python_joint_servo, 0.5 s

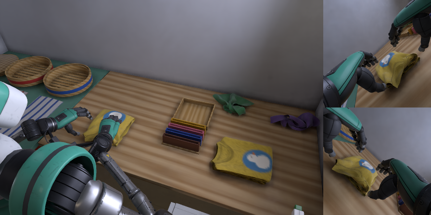R joints 17 45 -47 137 -12 -58 53, 436 -59 924, 49 14 -86, 81 30 51, 70, tips 15 5 124, 21 89 125, 4 89 125, -13 90 121, -28 92 108. L joints 0 35 -29 138 -5 -52 33, 436 75 928, 49 -16 -86, -80 31 -52, 70, tips 15 -4 124, 21 -89 125, 4 -89 125, -13 -90 121, -28 -91 108. Torso joints 273. Base. Camera -166 -540 1680, 71 29 -65, 35 -94 -3
right.servo_j([0.298, 0.786, -0.821, 2.384, -0.201, -1.012, 0.921])
right.gripper.move(0.070)
right.move_thumb(0.015, 0.005, 0.124)
right.move_index(0.021, 0.089, 0.125)
right.move_middle(0.004, 0.089, 0.125)
right.move_ring(-0.013, 0.090, 0.121)
right.move_little(-0.028, 0.092, 0.108)
left.servo_j([0.009, 0.611, -0.508, 2.409, -0.083, -0.901, 0.571])
left.gripper.move(0.070)
left.move_thumb(0.015, -0.004, 0.124)
left.move_index(0.021, -0.089, 0.125)
left.move_middle(0.004, -0.089, 0.125)
left.move_ring(-0.013, -0.090, 0.121)
left.move_little(-0.028, -0.091, 0.108)
torso.move(0.273)
base.move(0.000, 0.000, 0.000)

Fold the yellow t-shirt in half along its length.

right.servo_j([0.501, 0.729, -0.784, 2.312, 0.205, -1.199, 0.813])
right.move_thumb(0.015, 0.004, 0.124)
left.servo_j([0.263, 0.588, -0.500, 2.328, 0.271, -1.173, 0.495])
left.move_middle(0.004, -0.090, 0.125)
left.move_little(-0.027, -0.091, 0.109)
